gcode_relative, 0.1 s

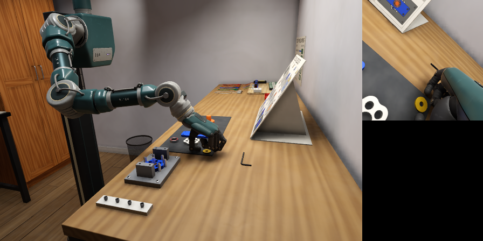R 660 -251 2, 1 1 -100, 99 15 1, 22, tips 17 21 106, 17 72 107, 6 43 74, -10 40 66, -22 39 60. Base. Camera 832 -896 318, -35 89 -30, 94 35 -6

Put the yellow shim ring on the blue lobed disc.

G91 G1 X-0.1 Y0.0 Z-0.6 A0.0 B0.0 C0.0 S21.9
